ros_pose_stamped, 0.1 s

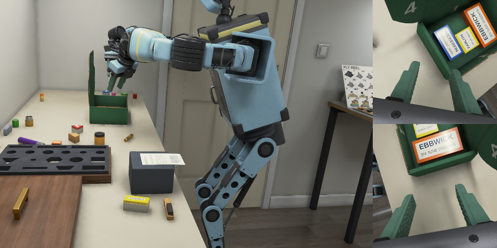R 562 -185 168, -4 43 -90, 100 2 -3, 58. L 529 159 172, 31 -37 -87, -62 -78 11, 44. Base. Camera 397 1507 434, -12 -95 -28, -99 10 9
right_pose: {position: {x: 0.5616, y: -0.1848, z: 0.1684}, orientation: {x: -0.686, y: -0.694, z: -0.142, w: 0.167}}
right_gripper: {position: 0.0576}
left_pose: {position: {x: 0.5291, y: 0.1586, z: 0.1718}, orientation: {x: 0.917, y: -0.308, z: 0.215, w: 0.130}}
left_gripper: {position: 0.0435}
base: {forward: 0.0000, left: 0.0000, turn_left: 0.000}

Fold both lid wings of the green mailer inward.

right_pose: {position: {x: 0.6032, y: -0.1913, z: 0.1856}, orientation: {x: -0.663, y: -0.692, z: -0.191, w: 0.214}}
right_gripper: {position: 0.0546}
left_pose: {position: {x: 0.5574, y: 0.1762, z: 0.1822}, orientation: {x: 0.863, y: -0.408, z: 0.243, w: 0.172}}
left_gripper: {position: 0.0405}
base: {forward: 0.0002, left: 0.0001, turn_left: 0.000}
